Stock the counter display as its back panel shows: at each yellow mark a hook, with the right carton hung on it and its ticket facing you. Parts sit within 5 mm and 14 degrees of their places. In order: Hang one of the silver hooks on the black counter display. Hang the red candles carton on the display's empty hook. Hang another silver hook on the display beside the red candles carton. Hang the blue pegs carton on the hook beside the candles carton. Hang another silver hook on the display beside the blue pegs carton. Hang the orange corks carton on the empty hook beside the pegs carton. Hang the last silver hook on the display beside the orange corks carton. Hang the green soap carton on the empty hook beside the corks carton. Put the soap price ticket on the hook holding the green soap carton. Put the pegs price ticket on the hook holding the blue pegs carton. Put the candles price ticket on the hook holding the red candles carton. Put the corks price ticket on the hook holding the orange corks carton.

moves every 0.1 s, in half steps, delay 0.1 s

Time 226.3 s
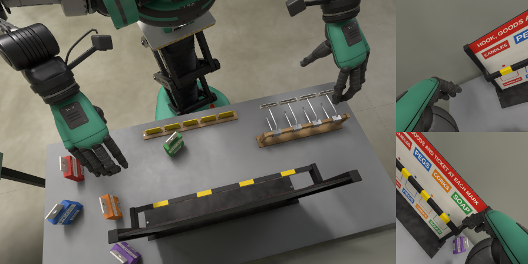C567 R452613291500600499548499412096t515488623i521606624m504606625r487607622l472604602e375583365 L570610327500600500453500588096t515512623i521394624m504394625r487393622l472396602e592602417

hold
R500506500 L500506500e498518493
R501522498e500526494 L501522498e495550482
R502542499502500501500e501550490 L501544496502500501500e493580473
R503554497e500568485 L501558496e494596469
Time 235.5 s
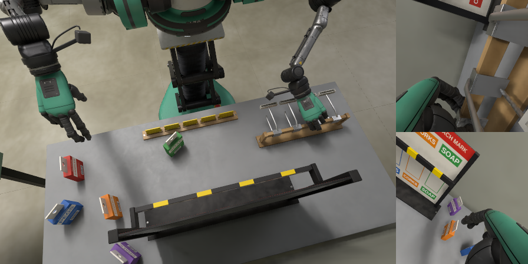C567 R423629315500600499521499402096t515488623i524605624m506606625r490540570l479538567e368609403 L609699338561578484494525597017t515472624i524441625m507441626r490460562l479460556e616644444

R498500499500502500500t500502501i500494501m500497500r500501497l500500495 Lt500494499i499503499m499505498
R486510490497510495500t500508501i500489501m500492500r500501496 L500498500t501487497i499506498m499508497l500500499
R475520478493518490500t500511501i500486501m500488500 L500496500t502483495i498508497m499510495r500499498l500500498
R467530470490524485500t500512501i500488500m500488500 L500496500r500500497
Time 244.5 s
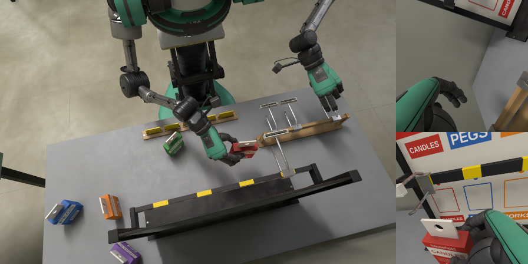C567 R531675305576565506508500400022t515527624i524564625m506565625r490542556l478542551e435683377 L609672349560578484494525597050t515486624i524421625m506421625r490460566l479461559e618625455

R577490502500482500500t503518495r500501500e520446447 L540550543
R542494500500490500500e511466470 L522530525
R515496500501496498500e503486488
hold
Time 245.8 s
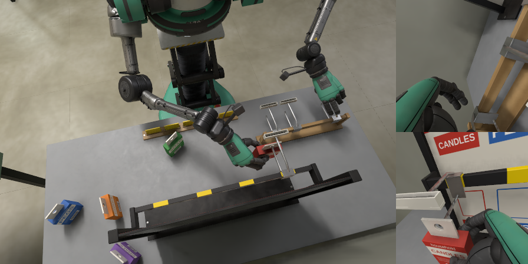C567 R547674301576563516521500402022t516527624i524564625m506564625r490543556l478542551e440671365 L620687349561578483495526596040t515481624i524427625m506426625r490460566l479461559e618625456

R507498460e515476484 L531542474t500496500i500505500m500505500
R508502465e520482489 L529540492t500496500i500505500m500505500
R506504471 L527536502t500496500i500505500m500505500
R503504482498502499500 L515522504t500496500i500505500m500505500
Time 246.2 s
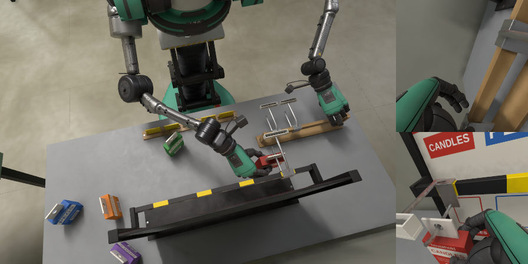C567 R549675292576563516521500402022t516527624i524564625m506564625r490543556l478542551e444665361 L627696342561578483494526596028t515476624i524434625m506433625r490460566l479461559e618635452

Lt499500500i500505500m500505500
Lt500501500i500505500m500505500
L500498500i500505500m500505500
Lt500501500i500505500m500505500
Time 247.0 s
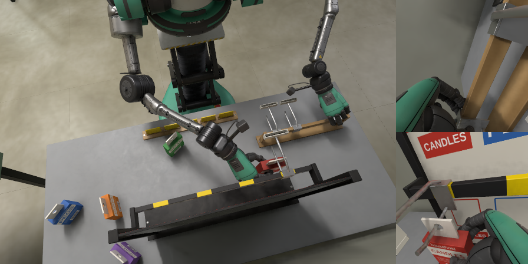C567 R549676290576563515520499402023t516527624i524565625m506565625r490543556l478542551e444665361 L629699342561578482495526596017t515474624i524442626m506442626r490460565l479461559e618635452

Rt500499500i500501500m500501500 Lt501482495i498509497m499508496
Rt500499500i500502500m500502500 Lr500500497
Rt500499500i500502500m500503500 L498484499i499510497m499509496r500500497l501499498
Rt500498500i500503500m500503500 L500462500l501499498
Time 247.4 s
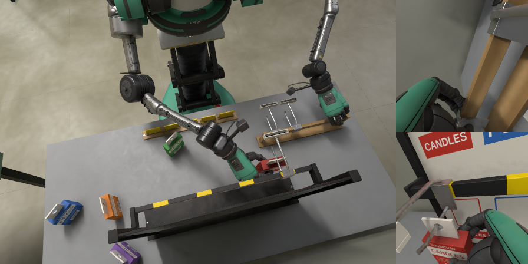C567 R549676291576563515520499402027t516524625i524567626m506567625r490543556l478542551e444666361 L629698342561578482495526596015t515473624i524443626m506443625r490460562l479460556e618635452

R482498499t500492500i500508500m500509500r500500503l501498502 L500440500r500500497l501499498
R452492492t499488500i500513500m500513500r500499504l500499502 L499426502i498508497r500500497l500500498
R425486501t499488500i500514500m500513500r500497505l500499504 L494412500500498500500
R417476526r500498505l500499503 L490398499t501482495m500506497r499499498l500500498
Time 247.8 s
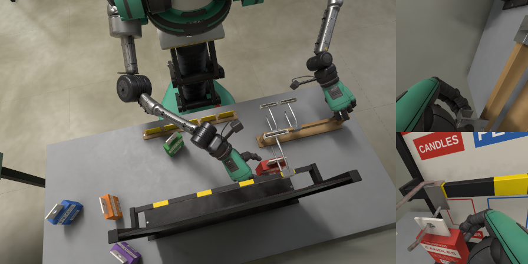C567 R543675290576563515520499402046t515516625i524577626m506577625r490542559l478541553e441666361 L629687343561578482494526596014t515473624i524444625m506444625r491460559l479460554e618630454

R417474555502502501500m500504500r500500504l501498504 L470396495502498501500
R422470575502506501500r500501503l501498503 L439410488
R418478566500516500500i499500500r500500502l501499504 L411430482502500501500r500499499l500499499
R415492535500528500500r500500502l500500502 L396448478
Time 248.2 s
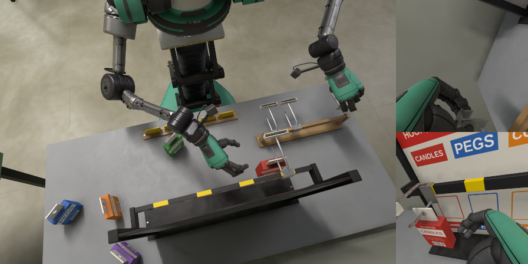C567 R527670301577563512516499401058t515510625i524583626m506583625r490541564l479539557e424670366 L620668341560578484493525597014t515473624i524444625m506444624r490459557l479459552e618627454

R411504505502536499500 L391458474502498501500e491576416
R412510493502540499500r500500501l500500501 L389462472504498501500m500505498r500499499e482576399
R414510489502542501500 L389462472e470568389
R414510487500542500500 L388464476502498499500e461556384
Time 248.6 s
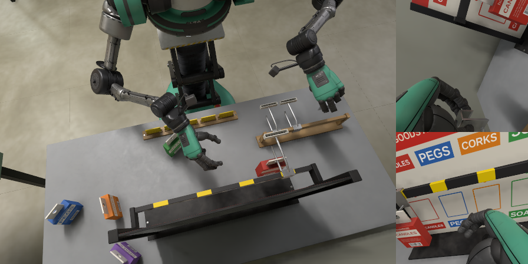C567 R509670302578563493491500400058t515510625i523583626m506583625r490541566l478539559e411675375 L598659336560579485493524597014t515473624i524444625m506444624r490458556l478459551e617641439

R415510485500542500500e465508534 L388464476
R415512485502542501500e470506531 L388464476
R417510486502542501500e475506528 L391466474502500501500
R417510486500542500500 L391464474
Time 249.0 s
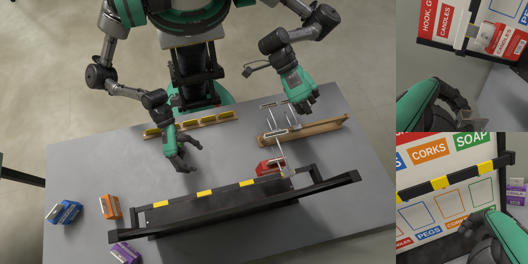C567 R491672298572563471462500407058t515510625i523583626m506583625r490541566l478539560e404676382 L576652332561578486492523597014t515473624i524444625m507444624r490458556l478459551e607650415

R420510487500540500500 L395466475504498501500e427490400
R427510487500536500500 L402468480e451434417
R432510489500534500500 L410472480e472386433
R431508488499536502500 L410468480e467366442
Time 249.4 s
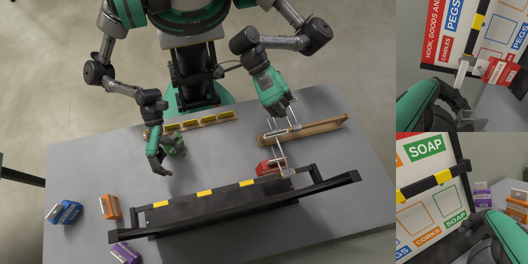C567 R475675295562563453439500421058t515510625i523583626m506583625r490541566l478539560e400678387 L555646327561579488491521597014t515473624i524444625m507444624r490458556l478459551e594646395

R424510488501540502500 L400468477501500502500e442378443
R418510487502542501500 L394462471501498502500e420400445
R417512486500542500500 L394466465e408426450
R417510484500542500500 L406474443501500502500e405438460
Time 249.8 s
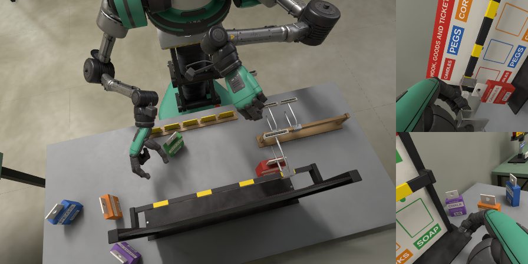C567 R459676292547563438420501440058t515510625i523583626m506583625r490541566l478539560e399679390 L535639322561579490490521597014t515473624i524444625m507444624r490458556l478459551e583622383

R420510483502542501500 L427482422503500503500e412436474
R420508483501542502500 L460494401e423448484
R422510483499542502500 L490504391e437478486
R419510485499542502500 L513516385499500502500e450508487
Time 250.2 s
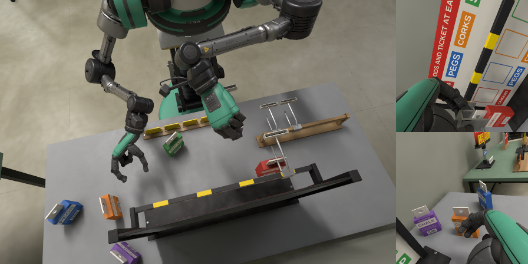C567 R441679288527564428406500466058t515510625i523583626m506583625r490541566l478539560e399680391 L522637305560579492489518598014t515473624i524444625m507444624r490458556l478459551e565609377

R420510483500542500500 L525518384e448524485
R420508483500542500500 L525520399500502500500e448528487
R420512483502542501500 L522518419500502500500
R418508482501542502500 L514510452t500481495m499504499r500499500
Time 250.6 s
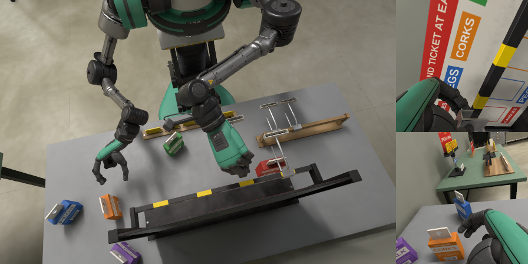C567 R422681284502564423400501498058t515510625i523583626m506583625r490541566l478539560e402680388 L525640282560580493488517598014t515473624i524444625m507444624r490458556l478459551e550613374

R420510483499542502500e514492475 L508504479
R420508483500542500500
R420508481500542500500
R418508480500542500500
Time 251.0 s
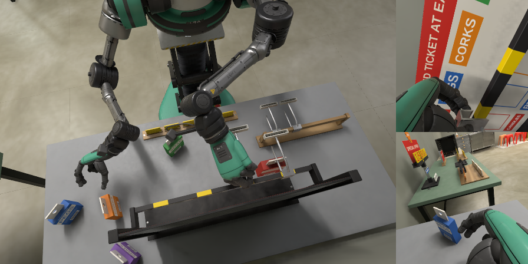C567 R407683281482564425403501523058t515510625i523583626m506583625r490541566l478539560e404679384 L526641280560580493488518598014t515473624i524444625m506443625r490457556l478459551e548614373

R420508481499542502500
R428508483499536502500
R441506487500530500500
R464502494500518500500
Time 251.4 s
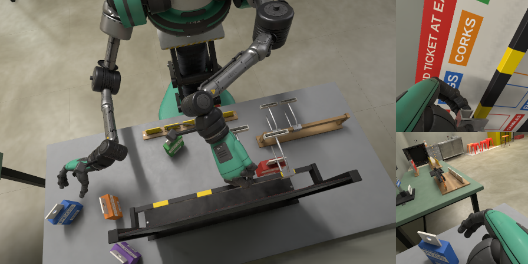C567 R390685277463564433413500549058t515510625i523583626m506583625r490541566l478539560e409676377 L526641279560580492489518598014t514473624i524444625m506443625r490457556l478459551e549614373

Re498490491
hold
hold
hold
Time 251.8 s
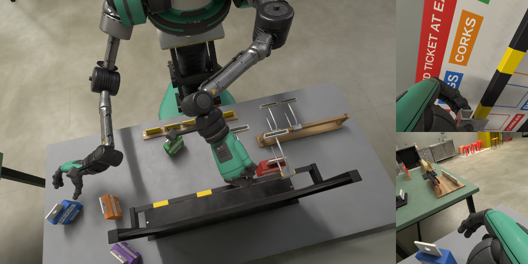C567 R387685277459564435415500553058t515510625i523583626m506583625r490541566l478539560e410674375 L526641280560580492489518598014t514473624i524444625m506443625r490457556l478459551e549614373

hold
R494526484t500502500i500498500m500498500 L502506486499498502500
R484552468t500505500i500495500m500495500 L504514472497498503500
R479566456502500499500m500495500 L505522470
R476562455t500504500i500495500m500495500 L504526480496500501500
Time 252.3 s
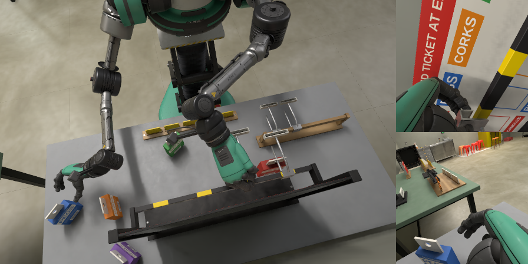C567 R385692273459564435415500553052t515513625i523580626m506580626r490541566l478539560e413673372 L527643276558581492487519597014t514473624i524444625m506443625r490457556l478459551e545616373

R477552458500500500500t500504500i500495500m500495500 L502528492
R479538465t500504500i500495500m500495500 L501526498
R488520478t500504500i500494500m500495500 L499526502
Rt500504500i500494500m500495500 L499526502
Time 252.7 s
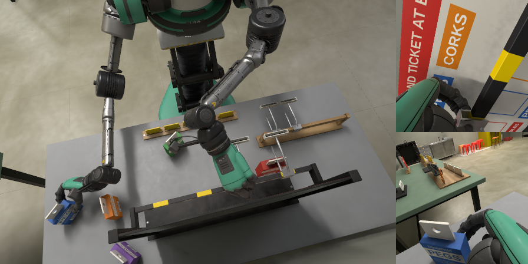C567 R381702265459565436416500554041t515517625i523574626m506574626r490541566l478539560e418668366 L527649274558581491487520597014t514473624i524444625m506443626r490457556l478459551e545619373

Rt500505500i500494500m500495500 L500516500m500506497
Rt500505500i500494500m500495500
Rt500505500i500494500m500495500
R498500499t500505500i500494500m500495500
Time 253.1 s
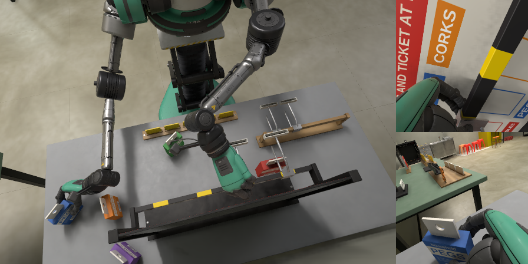C567 R381703265459565436415500553031t515522625i523568626m506569626r490541566l478539560e418668366 L527651274558581491487520597014t514472624i524443625m506443625r490457556l478459551e545620373

Rt500506500i500494500m500495500
Rt500501500i500499500m500494500
Rt500505499i500496499m500498499
Rt501513497i499493498m500496498r500500498l501501498
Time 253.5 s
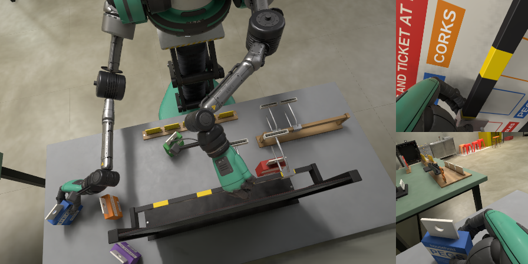C567 R381703264459565436415500553025t515524625i524564626m506564626r490541566l478539560e418668366 L527652274558581491487520597014t514472624i524443625m506443625r490457556l478459551e545620373

Rt501520495i499491497m500494497r500500497 Lt502483495
Rt501520494i498490496m500493496l501500497
Rt501520494i498489496m500491496r500500497l501500497
R500484506500498500500r500500497 Lt501491498i499504499m500503499
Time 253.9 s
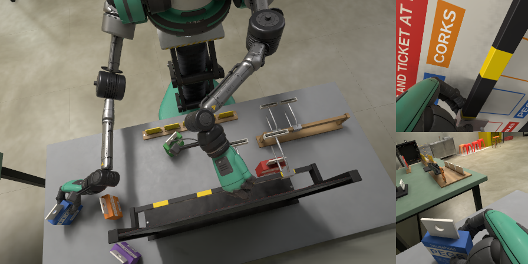C567 R381703264459565436415500553022t515526625i524563626m506564625r490541563l479539557e418668366 L527652274558581491487520597014t514472624i524443625m506443625r490457556l478459551e545620373

R497456516500494500500t502519495l500500498 L500502500t499500500i500501500m500501500
R491448537500486500500i499489497m499491497r500500497l500500498 Lt500501500i500499500m500499500
R483464564500476500500e411538584 Lt500501500i500498500m500498500
R489484582500468500500r500501497l500501498 L499500502t500501500i500497500m500497500
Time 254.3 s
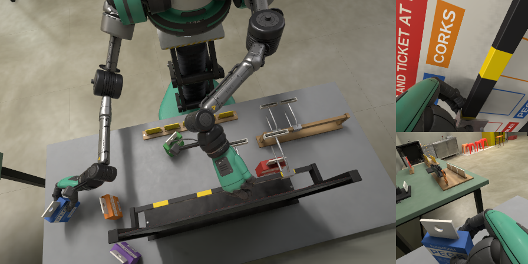C567 R380695269463565433412500548022t515526625i524563626m506564625r490541560l479539554e408673376 L527652274558581491487520597017t514474625i524442626m506442626r490457556l478459551e545620373

R508488579500464500500 L497494503t500502500i500497500m500497500
R532488568501460498500 L490482505t501507500i500489500m500489500r500501502l500501501
R555486554501460498500r500501498l500501499 L476466510t501512500i500484500m500485500r500502506l500502505
R571484544500460500500e459496561 L465448521t501512500i500483500m500483500r500501505
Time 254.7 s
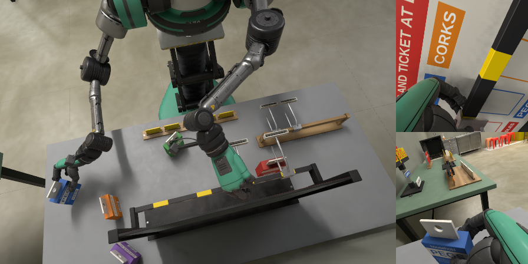C567 R382693282479565427404500527022t515526625i524563626m506564625r490541558l479540553e395677391 L526651274558581491487520597024t514477625i524438626m506437626r490457557l478459552e545619373

R584480535500460500500e468494545 L459436540t501507500r500501503l500501503
R590478528500460500500e475492534 L470432560t501501500r500500502l501500502e532458505
R595478526501460498500e484494527 L497432574
R595478524500460500500e486492521 L529434579r500500502l501500502
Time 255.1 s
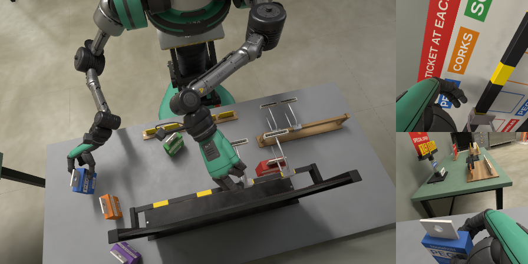C567 R398689290500565424400500500022t515526625i524563626m506564625r490542556l478541552e388676402 L519639282558581490488521597051t515487625i524421626m506421626r490459562l478461556e545613373

R597478526500460500500e487492517 L552438578500502500500t500499500r500500502l500500502
R595480524500460500500e488492511 L566440573
R593478523499460498500t504520495r499501499l500501499e490492507 L571442571r500500502l500500502
R595478524501460498500e491492502 L571444571501500498500
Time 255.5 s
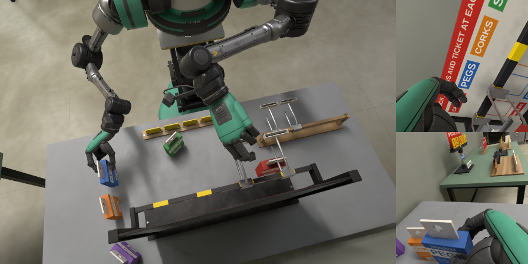C567 R419685295521565427404499472022t515526625i524563626m506564625r490542556l478541552e386674405 L527626297558580489489522597050t515486625i524421626m506420626r490459564l479461559e564606377

R595478524500460500500e493492496 L572452573r500501501
R593476523500460500500e496492491 L574466576
R595478524500460500500e500496487 L576496576500500500500
R596476522499460498500e503496484 L572526573500502500500
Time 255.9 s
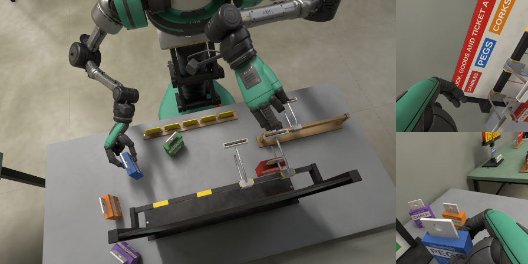C567 R439681300540565435415500447022t516526625i524563626m506563625r490543556l478542551e385673404 L541617312559580488490523597050t515486625i524421626m506420626r490460566l479461560e581603386

R596478522499460498500e506498479 L564560565501502498500
R596478522501460498500e510498474 L555582556
R594478521500460500500e515502469 L547596547501500498500
R594476519500460500500e518502466 L541596543
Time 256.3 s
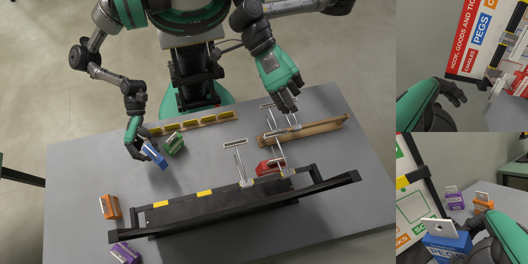C567 R459677305557565449433500426022t516526625i524563626m506563625r490543556l478542551e386673400 L555627325560579486491524597050t515486625i524421626m506420626r490460566l479461560e597609396

R596478522500460500500e523504463 L541598543500502500500
R598476522501460498500e528504460 L542596541
R598478522501460498500e533504460 L540598543
R595478517499460498500e536504456 L540598543500500500500
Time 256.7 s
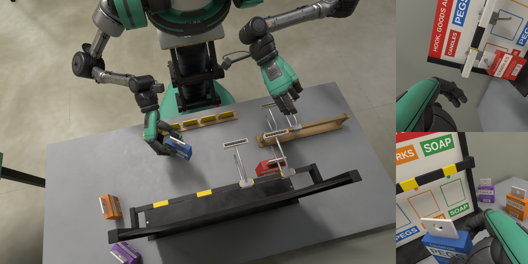C567 R479672309568565466456500410022t516526625i524563626m506563625r490543556l478542551e391674392 L563646333560579485493525597050t515486625i524421626m506420626r490460566l479461560e607618407

R593482510498460499500e541502454 L540596543498502499500
R589488501500460500500 L540598541
R584494489500460500500 L540596541
R578504475501460498500t501520494m500492497 L538592540501502498500
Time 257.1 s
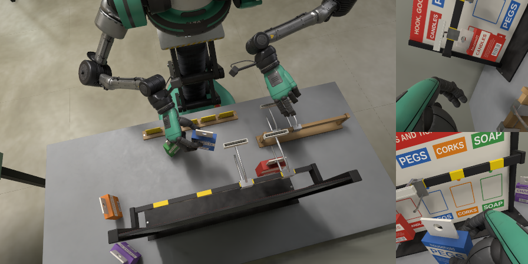C567 R499669313575565487483500402022t516526625i524563626m506563625r490543556l478542551e399674383 L571666341560578483494526596050t515486625i524421626m506420626r490460566l479461560e613626418

R571512458501462498500 L533578537
R561518447500464500500 L524556526
R550520444498470499500 L513528514
R535518452499478498500 L503508503
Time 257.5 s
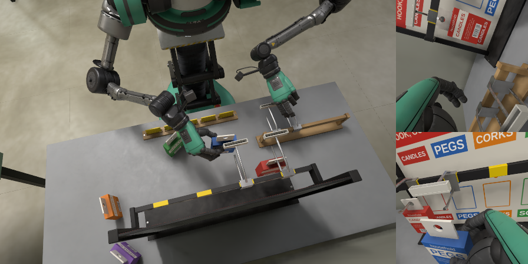C567 R514671307576565508510500401022t515526625i524563626m507563625r490543556l478542551e410672373 L578682348560578483495526596050t515486625i524421626m506420626r490460566l479461560e616632428

R517512472501488498500
hold
hold
R498498501
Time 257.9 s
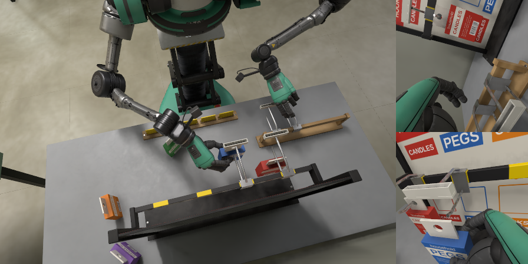C567 R519674301575564516521500402022t515526625i524563626m507563625r490543556l478542551e415670369 L578683349560578483495526597050t515486625i524421626m506420626r490460566l479461560e617632429

R498498499 L501500498t500498500i500502500m500502500
R500500485500504500500 L506510479t500495500i500505500m500506500
R501502469502506499500 L515520456i500506500e494500477
R504504459 L522530438t500495500i500506500m500506500e491502468
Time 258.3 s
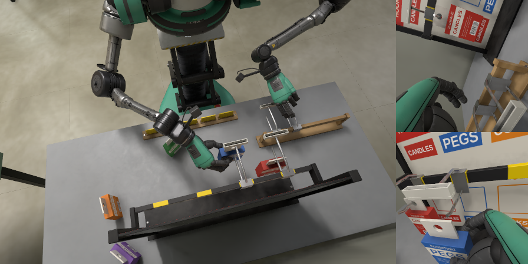C567 R518674299575564515519500402022t515526625i524563626m507563625r490543556l478542551e416670368 L579684346560578483494526597044t515483625i524424626m506424626r490460566l479461560e616632427

R506504458t503520494 L527534431t500495500i500506500m500506500e489506466
R508502459 L528542448i500506500m500506500e492510477
R509500457 L531544472t500495500i500506500m500506500
R507500460 L531542492t500495500i500507500m500506500
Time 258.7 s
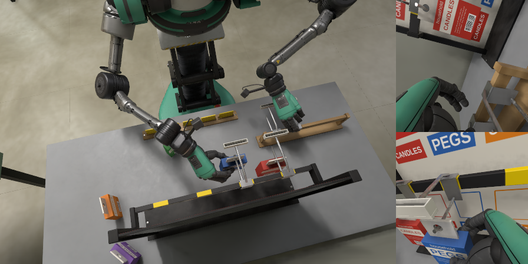C567 R520675291576564515519501402022t516526625i524563626m507563625r490543556l478542551e420669366 L584691335561578483494525597033t515478625i524431626m506430626r490460566l479461560e614633422

R508506467 L529538502t500495500i500507500m500506500
R504506480 L517526505t499495500i500507500m500506500
Lt499497500i500507500m500506500
Lt500500499i500507500m500506500
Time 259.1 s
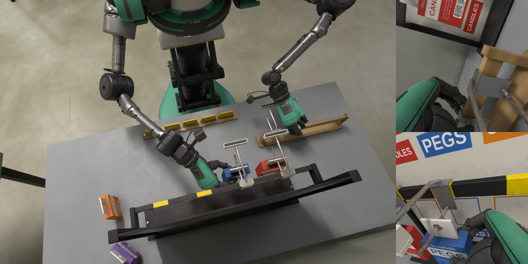C567 R521676285576564515519501402022t516526625i524563626m507563625r490543556l478542551e425667363 L589698334560578483494525597020t515473625i524439626m506438626r490460566l479461560e615635423

R498498499 L500498500i499502499m500506499
Lt501494499i499504499m500502499
Lt501486497i498506497m500504497r500500498l500500498
Lt501480495i498509497m499506496r500500497
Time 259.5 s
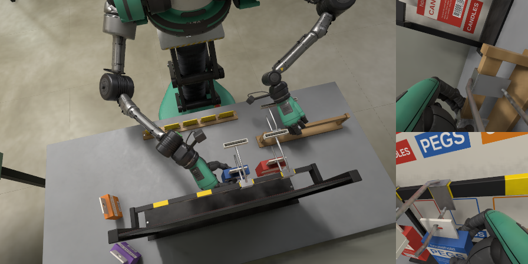C567 R521676284576564515518501402022t516526625i524563626m507563625r490543556l478542551e425667363 L589699334560578483494526597016t515473624i524442626m506442626r490460566l479461560e615635424

Lt501480494i498510496m499508496l501500497
Rt502517495i498490497m499493497 Li498511496r500500497l501499497
R500500500t501507499i499496499m500497499 L500480500r500500497
R500502500t500499500i500501500m500501500 L500456500l500500498
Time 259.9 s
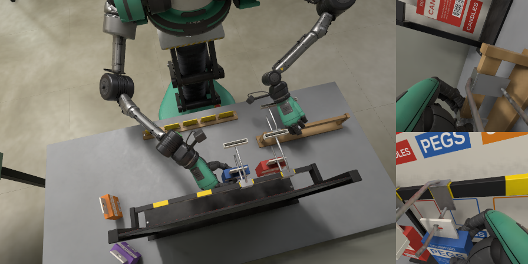C567 R521676284576564515518501402022t516526625i524563626m506563625r490543556l478542551e425667363 L589699334560578483494525597014t515471624i524442626m506441625r491460562l479460556e615635424

Rt500499500 L500436500498500499500r500500497l500500498
R499500502t500499500i500502500m500502500 L498426499
Rt500499500i500502500m500502500 L499412498r500499497l500499498e506470514
R498500499t500496500i500505500m500505500 L499396496e506464514
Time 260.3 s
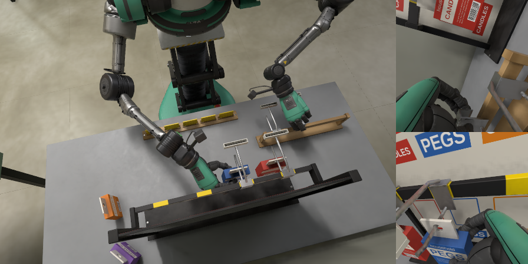C567 R521676284576564515518501402026t516523625i524565626m507565626r490543556l478542551e425667363 L589688334560578483494526596014t515471624i524442626m506442625r491460559l479460554e616632426

R476496497t500492500i500511500m500510500r500499502l500499501 L501386498l500499498
R447492495t500490500i500513500m500512500r500498506l501498505 L500386500r499499499l500499498
R426484505t500494499r500499504l501497505e440496514 L499398502
R419478526i500504499r500499507l501498505 L498416499
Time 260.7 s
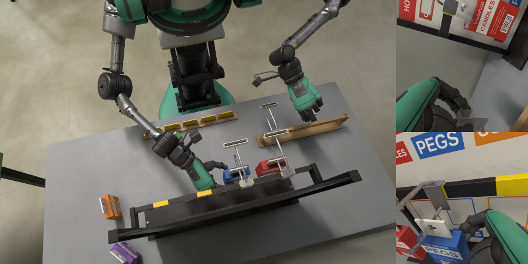C567 R514675283576564515518501402046t515515625i524577626m507576626r490541559l478540554e419666364 L589664334560578482495526596014t515471624i524443626m506442625r490459557l478459552e617625429

R428472554l500500503 L498448499m500506497r500499499
R443466579r500499505l500501503 L500476500
R458460594r500500502l501500502
R465454598r500500501l501500501
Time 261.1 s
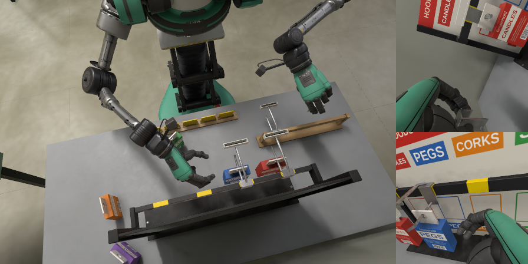C567 R501669295576564514518501402050t515514624i524579625m507579626r490540565l478540558e402666373 L589655334560578483495526596014t515471624i524443626m506442625r490458556l478458551e617623429

R471448598l501499501
R476446595502498499500
R482450584
R486458571
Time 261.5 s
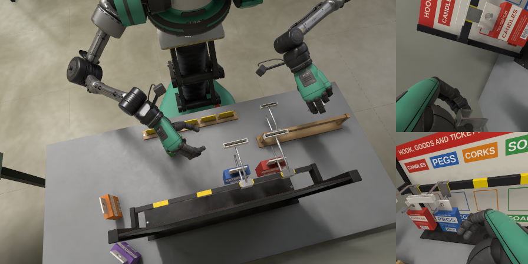C567 R495659314576564514518501402050t515514624i524579625m507579626r490540566l479539559e391663380 L589655334561578483495526596014t515471624i524443626m506442625r490458556l478458551e617623429

R493474544
R497490518
R499498502
hold
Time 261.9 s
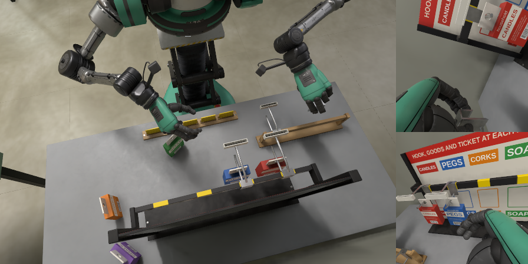C567 R494655322576564515518501402050t515514624i524579625m507579626r490540566l479539559e388661382 L589655334561578482495526596014t515471624i524443626m506442625r490458556l478458551e617623429

hold
B500498500
B500493503
B500484507
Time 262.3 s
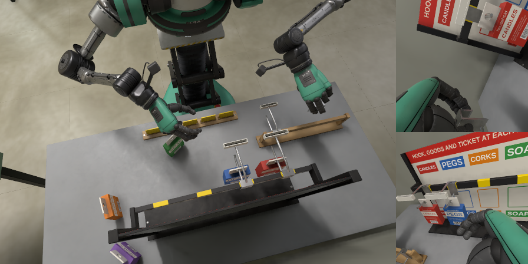C567 R494655322576563515518501402050t515514624i524579625m507579626r490540566l479539559e388661382 L589655334561578482495526596014t515471624i524443626m506442625r490458556l478458551e617623429

B500474512
B500465516
B500456519
B500449522
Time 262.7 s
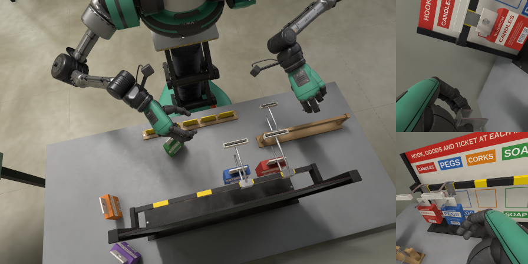C567 R489655320575564517521501402050t515514624i524579625m507579626r490540566l479539559e381661377 L584655335561578484492526596014t515471624i524443626m506442625r490458556l478458551e608623431

B500443525
B500440528
Lt500481494m500506498r500499500 B501436529
L498498499 B501434530
